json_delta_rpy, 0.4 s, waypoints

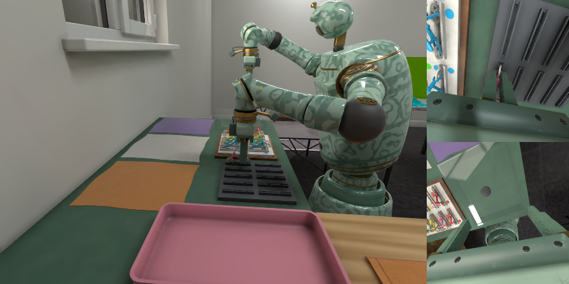R 494 -75 198, 0 0 -100, 0 -100 0, 110. L 477 389 33, 0 0 -100, -9 100 0, 8. Base. Camera 441 1092 346, 17 -92 -35, -98 -18 1

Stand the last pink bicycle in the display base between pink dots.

{"right": {"position": {"x": -0.1, "y": -0.1, "z": 0.0}, "rotation": {"roll": 0.0, "pitch": -0.1, "yaw": 0.0}}, "left": {"position": {"x": 0.3, "y": 0.2, "z": 19.4}, "rotation": {"roll": -0.1, "pitch": 0.0, "yaw": 0.1}, "grip": 0.05}, "base": {"forward": 0.1, "left": -0.1, "turn_left": 0.0}}
